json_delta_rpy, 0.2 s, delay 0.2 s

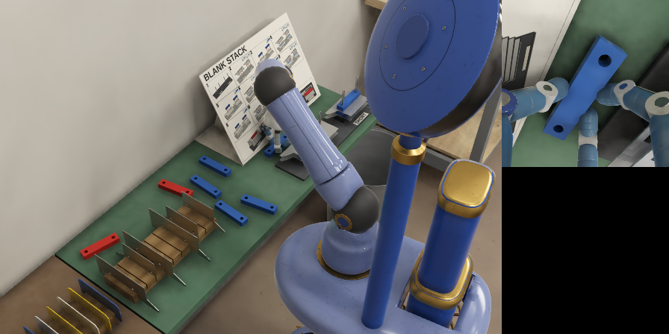R 414 -323 17, -1 0 -100, -98 19 1, 24, tips 0 -25 146, 14 11 144, -13 11 144. Base. Camera -226 1026 1379, 34 -63 -70, -88 -47 -1

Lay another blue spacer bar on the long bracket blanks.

{"arm": {"position": {"x": 0.5, "y": -0.9, "z": 17.9}, "grip": 0.04, "thumb": {"thumb_x": 0.0, "thumb_y": -1.1, "thumb_z": 0.1}, "index": {"index_x": -1.3, "index_y": 0.6, "index_z": 0.1}}}
